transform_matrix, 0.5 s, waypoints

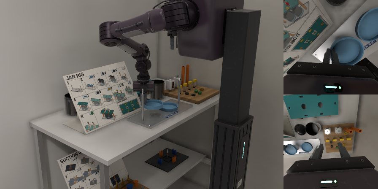R 482 -388 290, 0 0 -100, 0 -100 0, 50. L 388 32 56, 0 0 -100, -76 -65 0, 6. Base. Camera -617 1229 653, 61 -72 -33, -76 -65 0
right matrix: 1.000 -0.001 0.004 0.482 -0.001 -1.000 0.001 -0.388 0.004 -0.001 -1.000 0.290; gripper: 0.050
left matrix: 0.649 -0.761 0.001 0.388 -0.761 -0.649 -0.004 0.032 0.004 0.002 -1.000 0.056; gripper: 0.006
base: 0.000 0.000 0.000

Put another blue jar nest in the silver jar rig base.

right matrix: 1.000 -0.001 0.004 0.482 -0.001 -1.000 0.002 -0.388 0.004 -0.002 -1.000 0.289
left matrix: 0.649 -0.761 0.002 0.379 -0.761 -0.649 -0.004 0.024 0.005 0.001 -1.000 0.037; gripper: 0.000
